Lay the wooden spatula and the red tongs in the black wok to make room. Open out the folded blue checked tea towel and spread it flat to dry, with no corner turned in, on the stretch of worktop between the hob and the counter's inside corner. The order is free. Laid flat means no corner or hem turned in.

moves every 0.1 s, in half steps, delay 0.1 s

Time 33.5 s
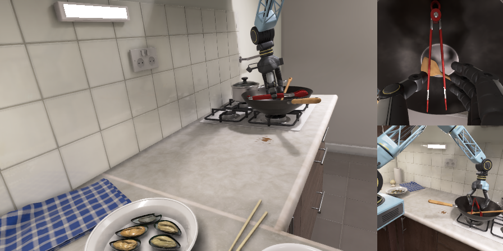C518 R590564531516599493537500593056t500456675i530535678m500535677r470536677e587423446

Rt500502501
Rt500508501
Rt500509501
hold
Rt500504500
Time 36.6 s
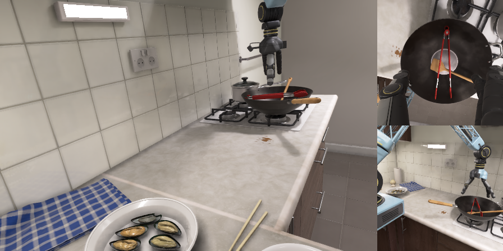C518 R586544526500600500537500593153t500411678i530616665m500589678r470616664e599407433

R497500499t500499499i500508493m500499500
R484500486500496500500t500505499i500504496m500495500
R465500473500490500500t500508499m500491500
R445498457500484500500t500509499m500490500
R430498445500480500500t500510499m500490499
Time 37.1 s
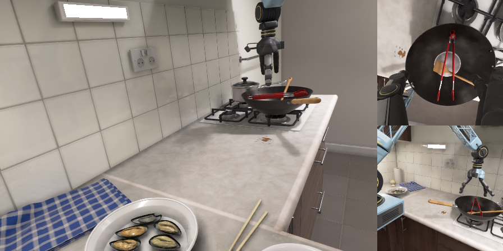C518 R581544522500600500533500595145t500415676i530621660m500583679r470625657e598406431

R421500438500478500500t500509500m500490500
R417502433500476500500t500508500m500490500
R416500436500476500500t500506500m500489500
R418498435497476499500t500506500m500489500
R417500433497476499500t500507500m500489500
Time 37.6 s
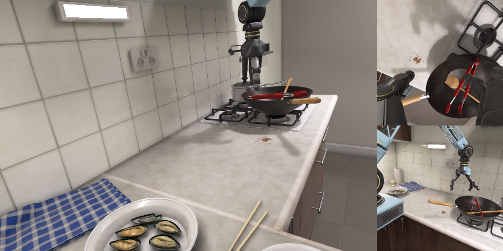C518 R559544505500600500512500599117t500426676i530620661m500566678r470625657e594403421

R415502434498476501500t500508500m500489500
R417502433498476501500t500508500m500489500
R420504436500476500500t500509500m500488500
R418510435500476500500t500509500m500488495
R418516435498478501500t500509500m500488490
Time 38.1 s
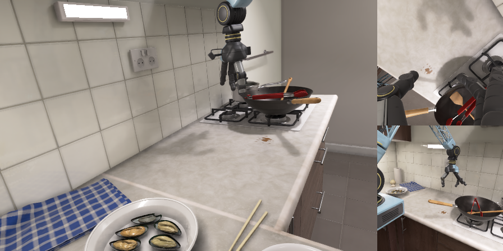C518 R536544487501600500488500599089t500437676i530620661m500549678r470625657e588403414

R419520434498478501500t500509499m500489485
R422522435500476500500t500509500m500490487
R421524433500476500500t500509499m500491492
R419526434498476501500t500510494m500497497
R420526436498476501500t500511489m500498499
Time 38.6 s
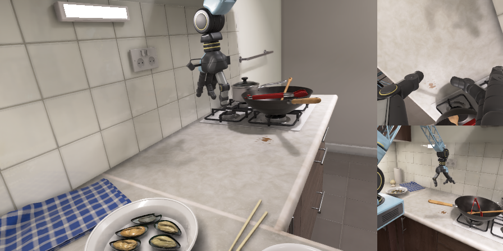C518 R514550469502600499467501594059t500449676i530620661m500532661r470625657e579407409

R423526437500476500500t500511484m500496499
R421526433501476502500t500510487
R421526433499478503500t500510492
R420524436498478501500m500499500
R423526437500476500500t500499504i500503497m500493497r500498501
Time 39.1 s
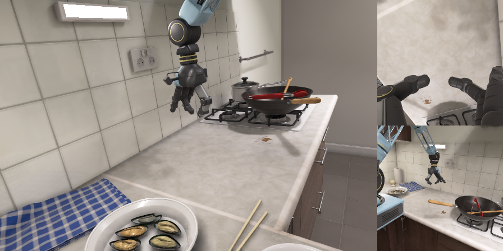C518 R493557452502600499446501584038t500467658i530620661m500528660r470625657e568414404

R421526433500476500500t500493503i500505496m500499500r500500499
R421526433498476501500t500497500m500501501r500501499
R422526435499476503500t500502498
R422526435501476502500
R422524435500476500500e454546473
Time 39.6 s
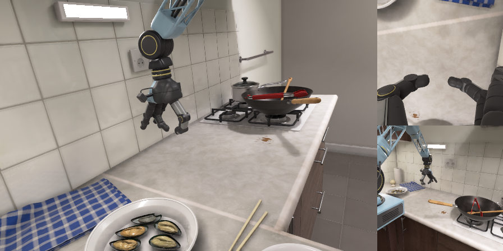C518 R471565434502600499428502570039t500465659i530623659m500527660r470625656e556424400

R421526433498476501500t500502499
R420526436498478501500t500503500i500502498
R423526437499478503500t500503500
R422526435501476502500
R421526433501476502500i500503497
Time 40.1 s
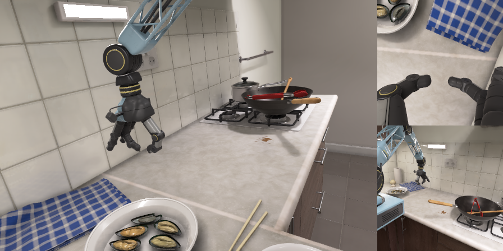C518 R449572416503600499415503552035t500469658i530623659m500527660r470625657e543438393

R422526435498476501500
R423526437498476501500
R423526437501478502500
R425528436501478502500
R432532441498480501500
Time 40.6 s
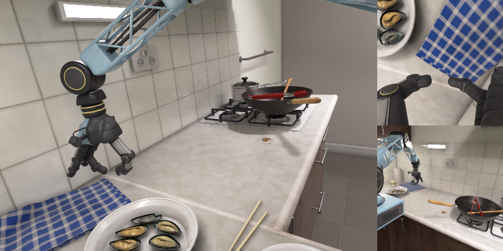C518 R428579398503600500405503532035t500470658i530623659m500527660r470625657e531459387

R444536455498482501500
R465538473
R487536489499496503500
R497520499
hold
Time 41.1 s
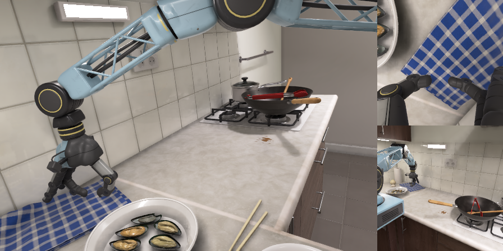C518 R417588390503600499402503521035t500470658i530623659m500527660r470625657e524480383

R501500502
hold
hold
hold
hold
R501498502
